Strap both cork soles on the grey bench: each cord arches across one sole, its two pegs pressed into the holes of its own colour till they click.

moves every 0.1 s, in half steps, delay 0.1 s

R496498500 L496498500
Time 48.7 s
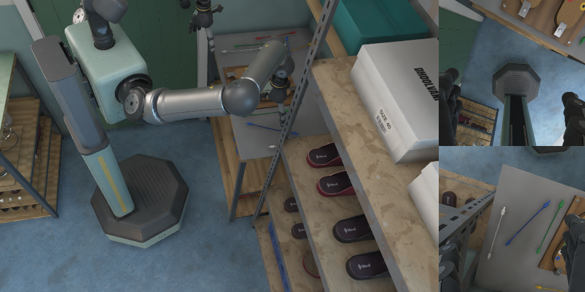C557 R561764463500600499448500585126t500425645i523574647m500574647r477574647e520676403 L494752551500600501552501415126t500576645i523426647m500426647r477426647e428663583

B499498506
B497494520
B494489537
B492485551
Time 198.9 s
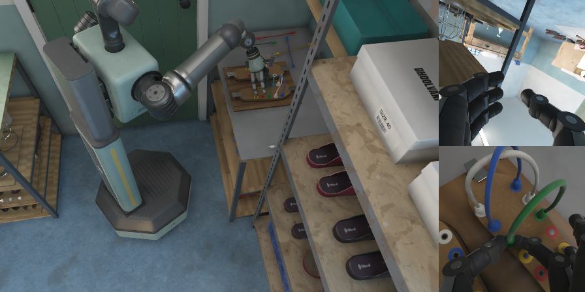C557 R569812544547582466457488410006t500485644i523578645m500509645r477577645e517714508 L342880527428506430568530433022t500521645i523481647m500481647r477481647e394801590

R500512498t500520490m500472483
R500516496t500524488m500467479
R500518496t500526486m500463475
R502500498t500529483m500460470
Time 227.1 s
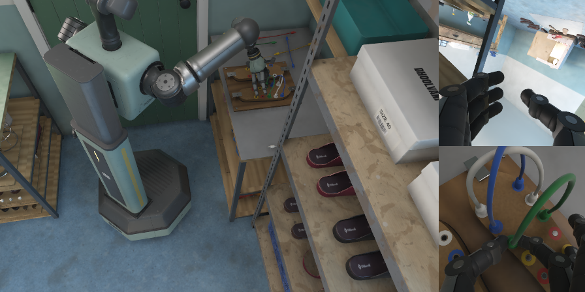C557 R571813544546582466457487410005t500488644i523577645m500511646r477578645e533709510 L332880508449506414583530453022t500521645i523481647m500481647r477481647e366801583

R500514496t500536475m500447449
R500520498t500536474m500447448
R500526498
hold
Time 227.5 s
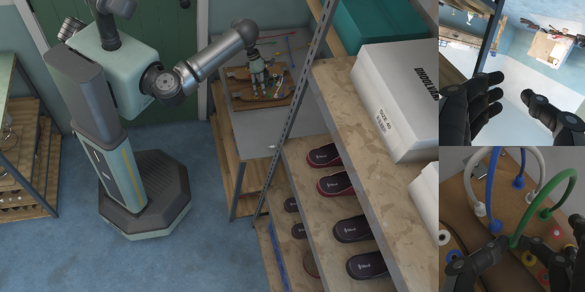C557 R570815544547582466457488410005t500489643i523577645m500511646r477578645e533710511 L332880508449507414583530453022t500521645i523481647m500481647r477481647e366801583

R500520496t500536474m500447450
hold
hold
R500510496
R500500496t500529482m500454466
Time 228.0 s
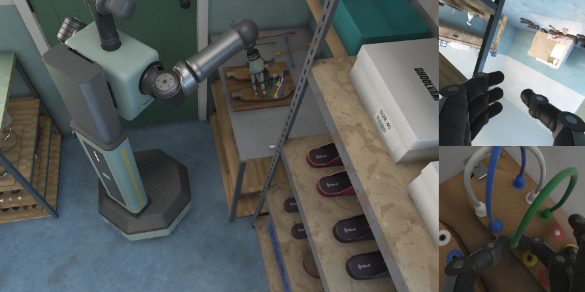C557 R570815544547582467457488410005t500489643i523577645m500512646r477578645e533711511 L332880508449506414583530453022t500521645i523481647m500481647r477481647e366801582

Rt500511495m500481492
R500500496t500499500m500499500
Rm500499500
Rm500500499
Rt500500499m500500499
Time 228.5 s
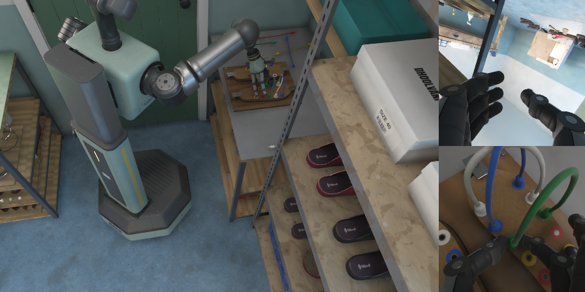C557 R570815544546582467457487410009t500487643i523577645m500514647r477578645e533710510 L332880508449506414583530453022t500521645i523481647m500481647r477481647e366801583

Rt500498500m500501499
hold
R500498498t500498500
R498488498t500498500
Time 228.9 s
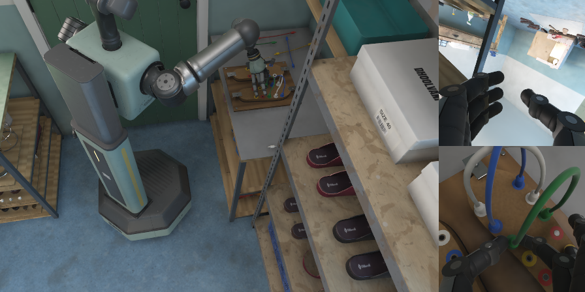C557 R570815544546582467457487410011t500487643i523577645m500515646r477578645e533710510 L332880508449506414583530453022t500521645i523481647m500481647r477481647e366801583

R496478496t500498500
R496482496t500499500
R498490498
Rt500501500
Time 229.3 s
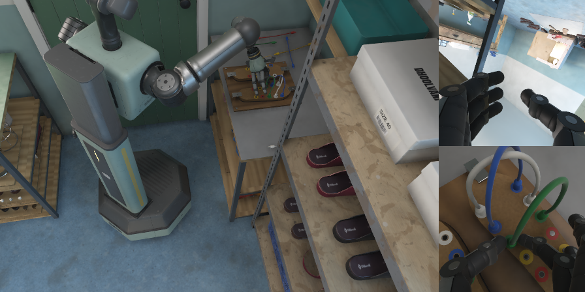C557 R570812543546582467457487410013t500484643i523577645m500515646r477578645e533708509 L332880508449506414583530453022t500521645i523481647m500481647r477481647e366801583

Rt500496502i500525484m500498500r500525484
Rm500496500
hold
Rm500496501
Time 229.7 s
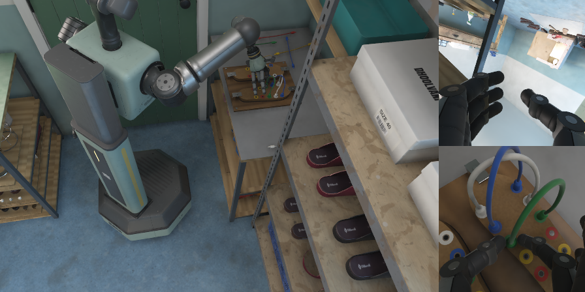C557 R570812544546582466457487410014t500482644i523598633m500513646r477598633e533708509 L332880508449506414583530453022t500521645i523481647m500481647r477481647e366801583

Rm500496500
Rm500495500
Rm500494500
Rt500505499m500493497
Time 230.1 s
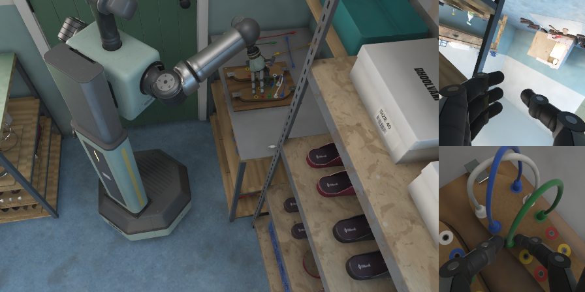C557 R570812544546582466457487410011t500481645i523602630m500509647r477602630e533708509 L332880508449506414583530453022t500521645i523481647m500481647r477481647e366801583

Rt500518493i500496503m500475485r500498502
Rt500530484i500494505m500460468r500495504
Rt500535478i500494505m500455459r500492507
Rt500533480i500494505m500457463
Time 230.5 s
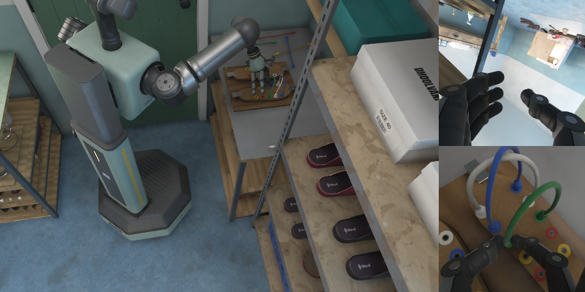C557 R570811544546582466457487410002t500485644i523598633m500504644r477599632e533708509 L332880508449506414583530453022t500521645i523481647m500481647r477481647e366801583

Rt500530482i500494505m500460467r500494505
Rt500531481i500493505m500459466r500494505
Ri500493504m500458465r500496503
Rt500532480i500496503m500458464
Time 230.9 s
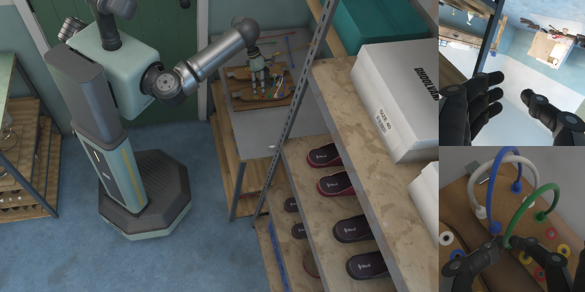C557 R570811544546582466457487410001t500485643i523591638m500504644r477592638e533708509 L332880508449506414583530453022t500521645i523481647m500481647r477481647e366801583

Ri500495503m500457463
R498504498t500533479i500495503m500457462
R498508496i500499501m500456461
R498512494t500534478i500499500m500456460
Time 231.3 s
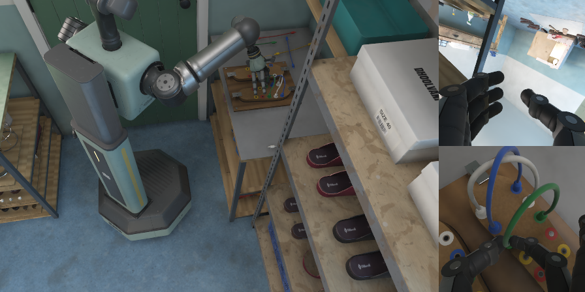C557 R570811544546582466457487410001t500485643i523585642m500504644r477591639e533708509 L332880508449506414583530453022t500521645i523481647m500481647r477481647e366801583

R498518494t500535477i500499500m500455458r500499500
R498524494i500500499
R498528494t500535476i500498501m500454456r500499500
R498530496t500536476i500495502r500495503
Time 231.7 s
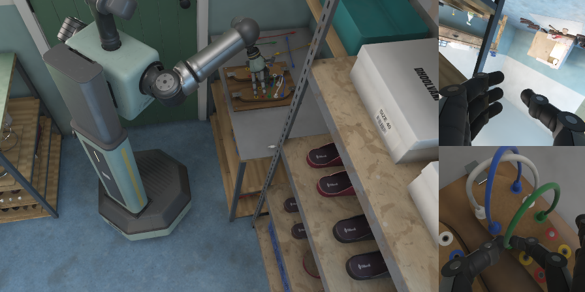C557 R570812543547582467457488410001t500486643i523585642m500504643r477589640e533709509 L332880508449507414583530453022t500521645i523481647m500481647r477481647e366801582

Rt500536475i500494503m500453454r500493504
hold
hold
R498530492i500498501r500497502
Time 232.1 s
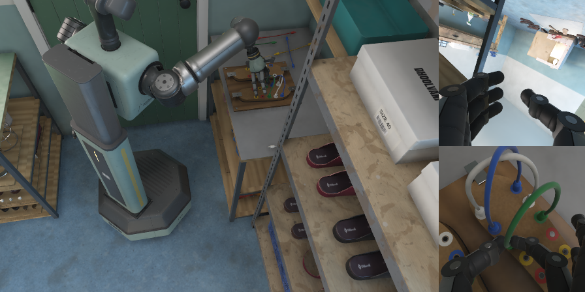C557 R570812543547582467457488411001t500486643i523580644m500505643r477583643e533709510 L332881508449506414583530453022t500521645i523481647m500481647r477481647e366801582

R496530490
hold
R497530488
Rr500501499
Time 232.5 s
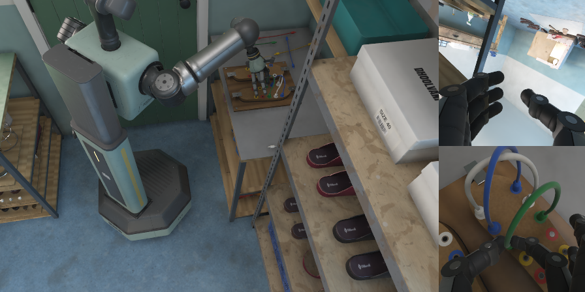C557 R570812543548582467457489410001t500486643i523578645m500504643r477581644e534709509 L332880508449506414583530453022t500521645i523481647m500481647r477481647e366801583

hold
hold
R499530488m500453455r500499500
R499532488
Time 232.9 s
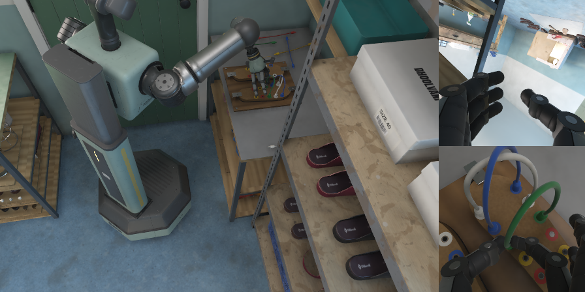C557 R570812543548582467457489410001t500486642i523578645m500504643r477582644e534709509 L332880508449506414583530453022t500521645i523481647m500481647r477481647e366801583

R499534488t500536476r500497501
R498528490
hold
hold
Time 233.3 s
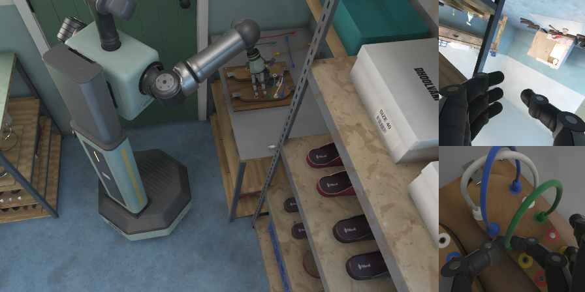C557 R571813543547582468457489410001t500486642i523578645m500504643r477579645e534709508 L332880508449507414583530453022t500521645i523481647m500481647r477481647e366801583

R496514490t500533479i500502499m500456461r500501499
R496504490t500520491i500511494m500473483r500511494
R498502490t500503500i500518489m500501500r500519489
R496500492t500497502i500518488m500511503r500517489
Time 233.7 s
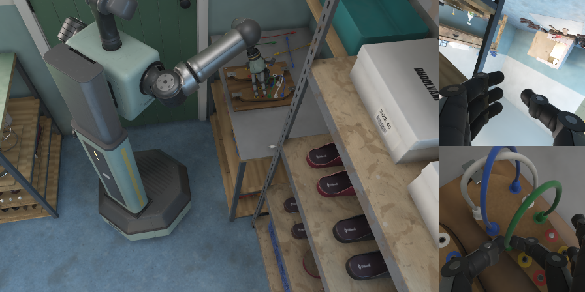C557 R571812542546582467458488410002t500485643i523587641m500504644r477587640e534708508 L332880508449506414583530453022t500521645i523481647m500481647r477481647e366801583

R490486498498496502500t500494502i500513491m500516503r500513491
R482466503500490506500t500494502i500509493m500516503r500509493
R476440499505480514500m500508501
R475424487511470522500t500499500i500504497m500501500e522432413
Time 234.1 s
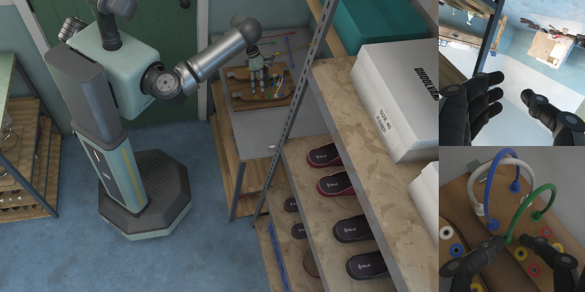C557 R567806543544585472466487407022t500480645i523600631m500520647r477602630e535702503 L332880508449506414583530453022t500521645i523481647m500481647r477481647e366801583

R479422471517464527500
R486428461519464527500
R492440462519470525500
R493450466517476521500
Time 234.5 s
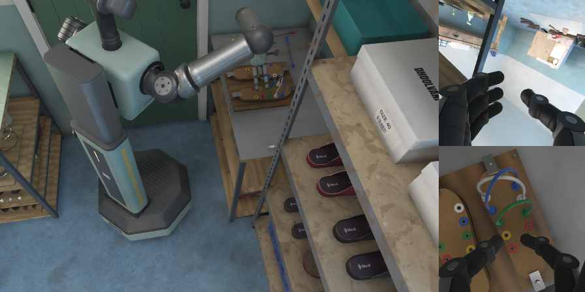C557 R564790537532595494492496400021t500480645i523603629m500518646r477603629e542692473 L332880508449506414583530453022t500521645i523481647m500481647r477481647e366801582

R495466476511484513500
R497476486508490508500
R496488492
R498494496
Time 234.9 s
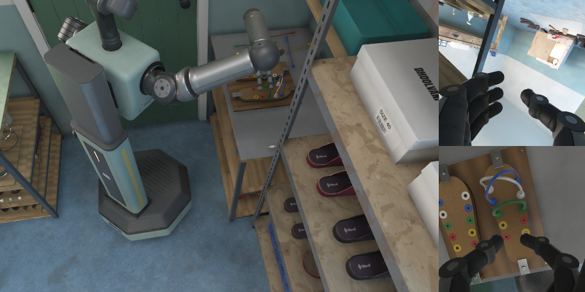C557 R563785533525597503501503400020t500480645i523603629m500518646r477603629e543693461 L332880508449506414583530453022t500521645i523481647m500481647r477481647e366801582

hold
hold
B499500499
R498500498 B495504490
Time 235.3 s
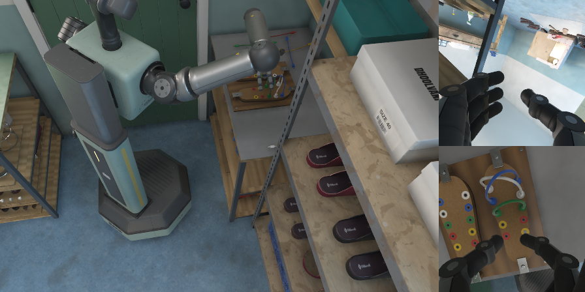C557 R563784533525597503501502400020t500480645i523603629m500518646r477603629e543693461 L332880508449506414583530453022t500521645i523481647m500481647r477481647e366801582

B486511473
B477519455
B471525444
B470527441
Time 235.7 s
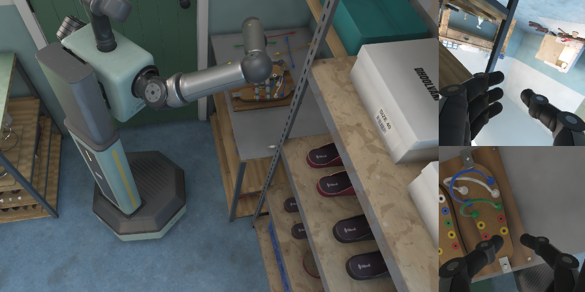C557 R557785511525597500489502401020t500480645i523603629m500518646r477603629e529693442 L325880514439506421577530443022t500521645i523481647m500481647r477481647e368801584

B471525444
B476520453
B485513469
B495505487
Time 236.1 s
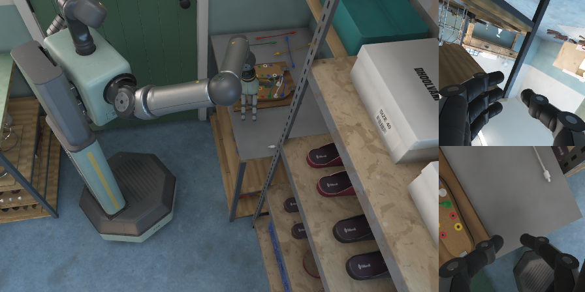C557 R546784487525597496475503403020t500480645i523603629m500518646r477603629e509693423 L317880522429507430568530433022t500521645i523481647m500481647r477481647e369801586

hold
hold
hold
hold
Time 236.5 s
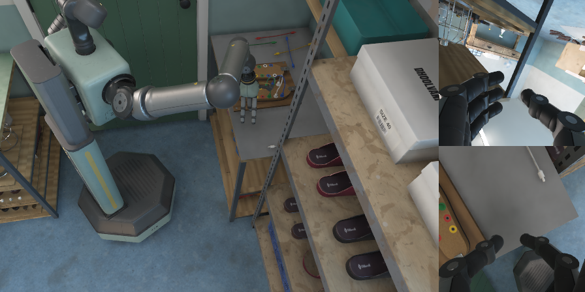C557 R548785487524597496475502403020t500480645i523603629m500518646r477603629e509693423 L318880523428506431568530433022t500521645i523481647m500481647r477481647e370801586

hold
hold
hold
hold
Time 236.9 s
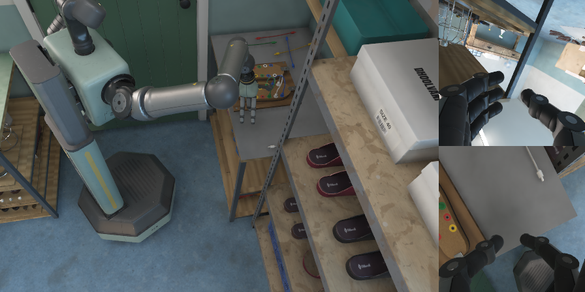C557 R547785487524597496475502403020t500480645i523603629m500518646r477603629e509693422 L317880523428506431568530433022t500521645i523481647m500481647r477481647e370801586

hold
Lt500501500i500499500m500499500r500499500
Lt500509503i500485503m500491502r500485503
Lt500528506i500456502m500472505r500456502
Lt500543503i500431491m500455502r500431491
Lt500547497i500436484m500454497r500436484
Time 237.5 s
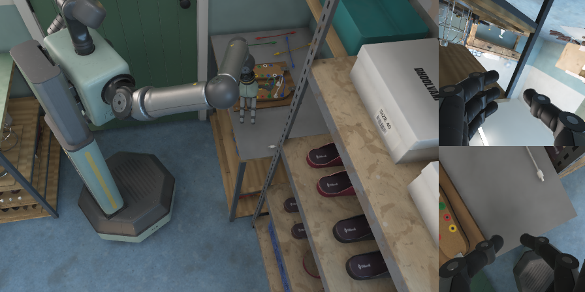C557 R547785487524597496475502403020t500480645i523603629m500518646r477603629e509693422 L317880523428506431568530433037t500528648i523467650m500473649r477467650e370801586

Lm500468495
Lt500521495
Lt500510497i500488491r500488491
hold
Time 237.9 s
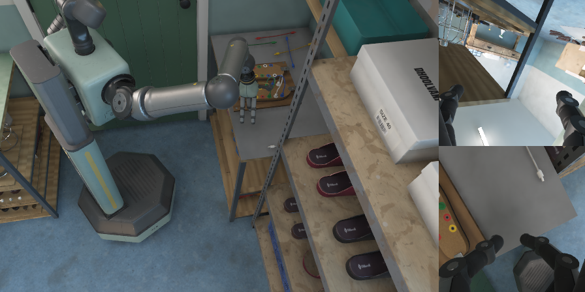C557 R547785487524597496475502403020t500480645i523603629m500518646r477603629e509693422 L317880523428506431568530433126t500573646i523404635m500427647r477404635e370801586

R494498498500498502500t500499500m500501500 L502500500502500502500t500500499m500501499
R478502491500492506500 L518502507512502511500t500496500m500505500
R461508482497484512500 L537504514523504519500t500492500m500508500
R439516469497478520500 L561504523537504530500t500490500m500510500
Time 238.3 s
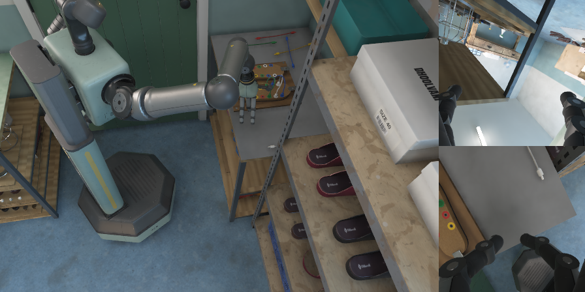C557 R545785486523597496477502403021t500480645i523603629m500519647r477603629e509693421 L319880523428506431566534434126t500573645i523398629m500428647r477398629e371801585

R426524463499474528500 L577502531547506534500t500490499m500511499
R416530460501476532500 L590498538555508532500t500492499m500511499e560482501
R414536460503480532500 L596492542557508526500t500493499m500511499e568468513
R416542460503482530500 L596486546555508518500t500494500m500510500e567452525
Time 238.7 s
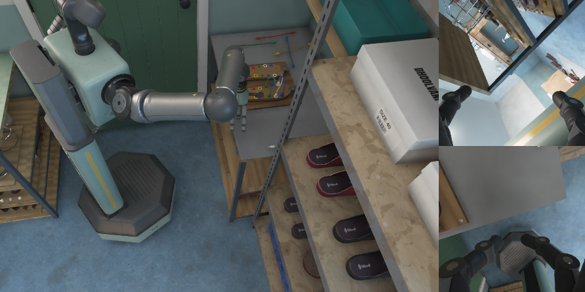C557 R527791478502600498496498400022t500479645i523603629m500519647r477603629e508700409 L338881531422514439550572453100t500561645i523398629m500443646r477398629e384797585

R418546458503486530500e496538458 L598480548556508510500t500494500m500511501e561444531
R420548461505490532500e496544460 L598472548552508500500t500493500m500511497e556432536
R420552461505494532500e498562460 L600466550548510492500t500492500m500512492e550424538
R422556461503496530500e498566464 L598460550543512484500t500491500m500512487e548418536
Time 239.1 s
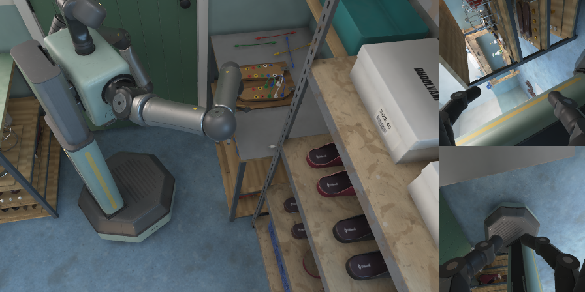C557 R509801469479598500506502400022t500479645i523603629m500519647r477603629e507711399 L360877542418533453545588483081t500555645i523398629m500456645r477398629e396782593

R424560459501498530500e495566468 L598454548537516476500t500491498m500511487e549410532
R424560457499500528500e493562472 L596448546531520469500t500491495m500510491e545406528
R426560457499500526500e491558472 L592444542525522467500t500491493m500510496
R426562455499498526500e491552478 L594438540520526463500t500491490m500510499e541404514
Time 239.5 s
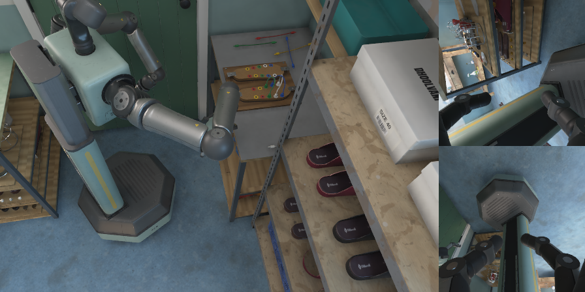C557 R492814460458591500507504400022t500479645i523603629m500519647r477603629e505725392 L382867553423559475561579499057t500545643i523398629m500470631r477398629e406762600

R430564453497498526500e493542486 L593438536516530463500t500490487m500505499e548398502
R434564451495496524500e496538494 L589436530510532464500t500490490m500505500
R436562449495496520500e498532498 L587430528507534466500t500491494m500504500
R436562445493494520500e498530504 L585426526505536466500t500493498
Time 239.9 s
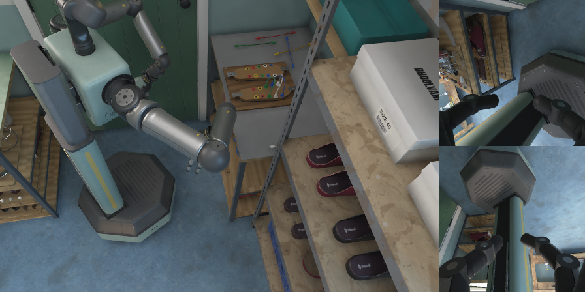C557 R477829450442581497508502400022t500479645i523603629m500519647r477603629e503734389 L403854561439580497579560490037t500532630i523398629m500478631r477398629e413742601

R435564439491492520500e507526512 L585422524503538468500t500494500e525392485
R439564437489492520500e513532521 L581420521503536470500t500494501e517392481
R443562439485492517500e517536529 L581412521503532472500t500494501e501400488
R443562439481492519500e520546539 L575410519503530474500t500495500e488412491
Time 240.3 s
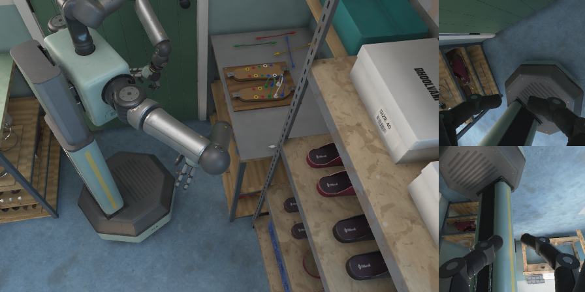C557 R465840438431572490513498401022t500479645i523603629m500519647r477603629e505738392 L420839566459590512586543471028t500526629i523398629m500481631r477398629e416724598

R442562441479494521500 L573408519503528474500t500500499m500501499
R442562443475494523500e519564559 L571406519505522476500t500498498i500501501m500506497r500501501
R442560445473494523500e513578565 L569404519505520478500t500499500i500500499m500500499r500500499
R438560449473494525500 L565402519503518478500t500498499i500501500m500502499r500501500e469420485
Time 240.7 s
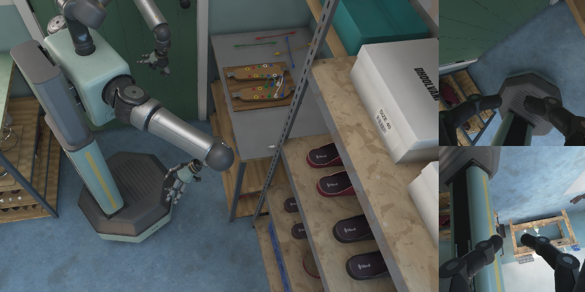C557 R450856423420554473520483404022t500479645i523603629m500519647r477603629e510755406 L440816571483596522585526453022t500523628i523398630m500483629r477398630e410701596

R434560451473492525500 L563400521503514478500t500498501i500499499m500497502r500499499e463412476
R430558453475488525500 L563398521503512478500t500499500i500496496r500496496e459424480
R426558455477486525500 L561394519503510478500i500496496r500496496
R424552461481484523500 L559396519503506480500i500496496r500496496
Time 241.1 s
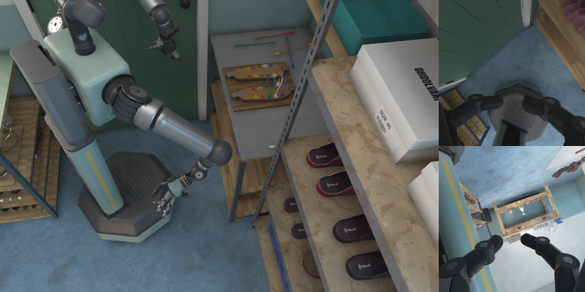C557 R436869412414530459532470410022t500479645i523603629m500519647r477603629e506777424 L455794575501597525582513444022t500521629i523400631m500482631r477400631e401685592

R425546465485484523500 L553404520501504482500
R431538471491484522500 L547414518501504482500
R443528480495486516500 L535432514501502486500
R461518486498490510500 L524452509500500490500
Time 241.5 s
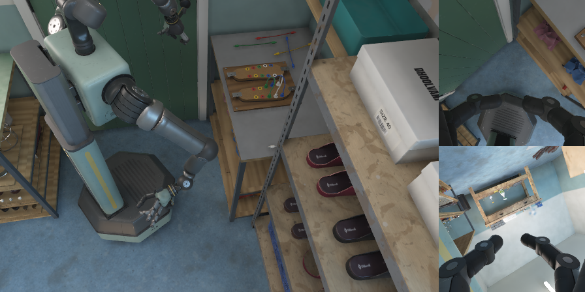C557 R421877405416511447548468418022t500479645i523603629m500519647r477603629e493796438 L467775579515595526581503442022t500521629i523400632m500481631r477400632e394678591

R474512491500494508500 L516470505500500494500
R486506495 L508484502
hold
hold
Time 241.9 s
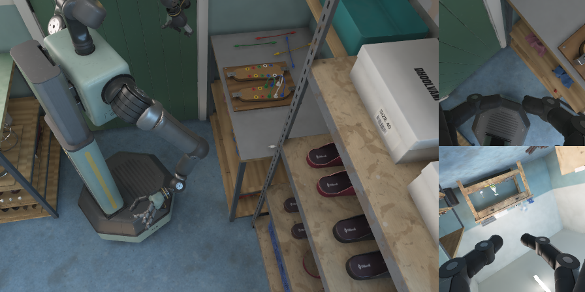C557 R416880403418506443553471420022t500479645i523603629m500519647r477603629e489800441 L470769580518595526581500442022t500521629i523400632m500481631r477400632e393677591

hold
hold
hold
L494498500
hold
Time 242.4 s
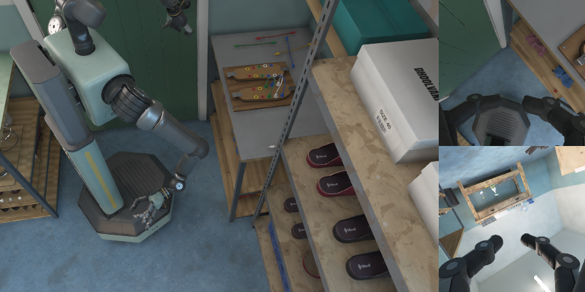C557 R416880403418506443553470420022t500479645i523603629m500519647r477603629e489800441 L470769580518595526581500442022t500521629i523400632m500481631r477400632e393677591

hold
hold
B501500499
B504498493
B509496483
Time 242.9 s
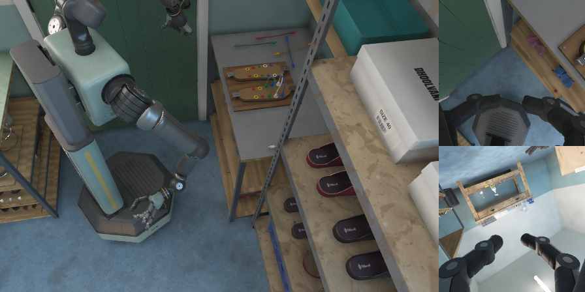C557 R416880403418506444552470420022t500479645i523603629m500519647r477603629e489800440 L470769580518595526581500442022t500521629i523400632m500481631r477400632e395677591

L500500498 B516494471
B522491460
B528488450
B532485441
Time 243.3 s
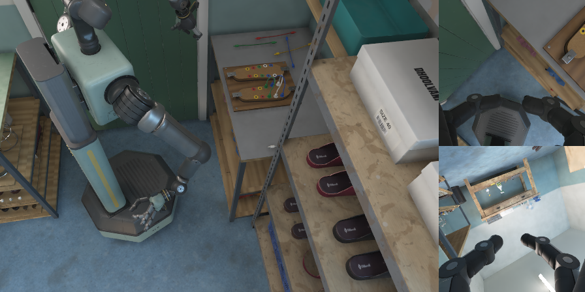C557 R416879402413506452544470415022t500479645i523603629m500519647r477603629e494800431 L487769573521595524575500434022t500521629i523400631m500481631r477400631e417677591

B536483434
B538482429
B540481424
B541481423
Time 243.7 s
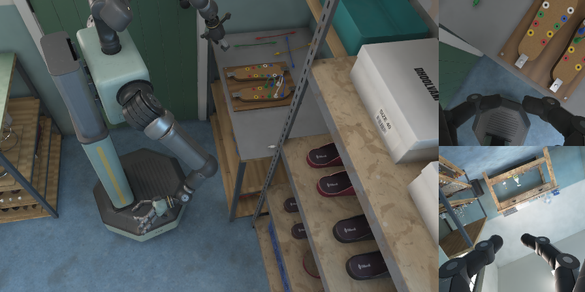C557 R418880401405506471526470408022t500479645i523603629m500519647r477603629e499800412 L522769553525595519560500420022t500521629i523400631m500481631r477400631e458677585

B542481423
B542480423
B539481427
B536483432
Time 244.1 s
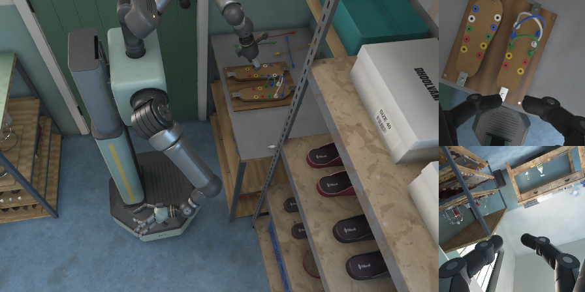C557 R419879399401506491507470405022t500479645i523603629m500519647r477603629e501800396 L552769527529595514542500409022t500521629i523400631m500481631r477400631e491677574

B533485437
B529487445
B524489455
B519492465
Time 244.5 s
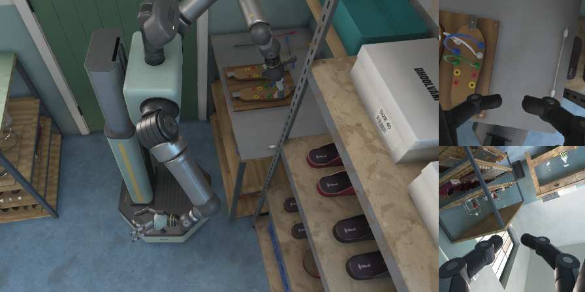C557 R419880397401506510489471405022t500479645i523603629m500519647r477603629e499800379 L574769497531595508524501403022t500521629i523400631m500481631r477400631e523677555

B513495477
B507498488
hold
hold
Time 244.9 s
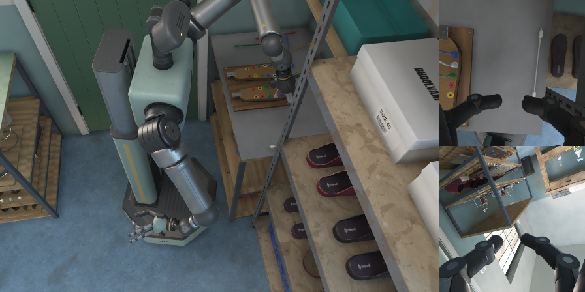C557 R419880396402506518481471406022t500479645i523603629m500519647r477603629e498800372 L582769484531595506517501401022t500521629i523400631m500481631r477400631e535677546

hold
hold
L500500502500498500500
L501496516494486500500
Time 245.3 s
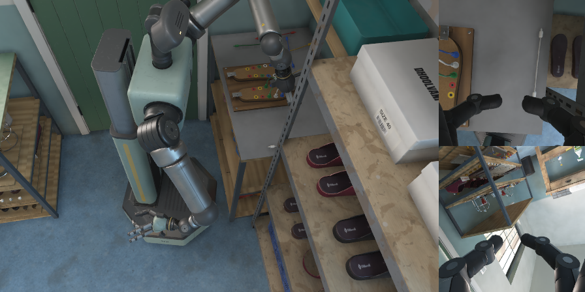C557 R419880396402506518481470406022t500479645i523603629m500519647r477603629e498800372 L582769484532595506517500401022t500521629i523400631m500481631r477400631e535677546

L503492534490470502500
L506494556484452499500
L509498568480440497500e480498549
L509502574480432495500e476496549
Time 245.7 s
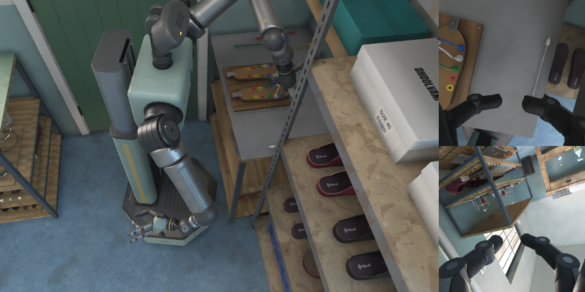C557 R419880396402506518481470406022t500479645i523603629m500519647r477603629e498800372 L583768493530595505543492410022t500521629i523400631m500481631r477400631e533678555

L507504576480428493500e482510551
L509510576480428491500e488522554
L511512577482430489500
L509514576483430487500
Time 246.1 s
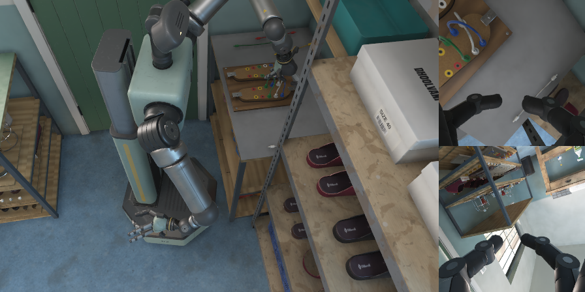C557 R419880396402506518481470406022t500479645i523603629m500519647r477603629e498800372 L585770509532594507582476447022t500521629i523400631m500481631r477400631e529681568

L507516574483430485500
L509516576481430485500
L509516578479430485500e480526547
L509514578479430483500
